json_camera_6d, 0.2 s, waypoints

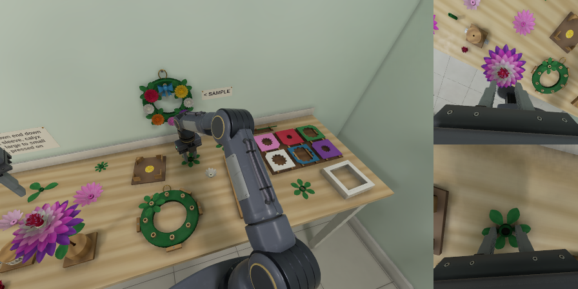R -127 62 925, 0 70 71, 84 -39 38, 36. L -458 113 420, 0 70 71, 77 -45 44, 36. Base. Camera 722, 0 -70 -72
{"right": {"position": [-0.127, 0.062, 0.925], "rotation": [-0.541, -0.601, 0.588, 0.841, -0.387, 0.379], "gripper": 0.036}, "left": {"position": [-0.458, 0.113, 0.420], "rotation": [-0.634, -0.551, 0.543, 0.774, -0.454, 0.442], "gripper": 0.036}, "base": [0.000, 0.000, 0.000]}

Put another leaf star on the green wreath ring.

{"right": {"position": [-0.126, 0.062, 0.925], "rotation": [-0.541, -0.603, 0.586, 0.841, -0.381, 0.384], "gripper": 0.023}, "left": {"position": [-0.458, 0.113, 0.420], "rotation": [-0.634, -0.551, 0.543, 0.774, -0.454, 0.442], "gripper": 0.036}, "base": [0.000, 0.000, 0.000]}
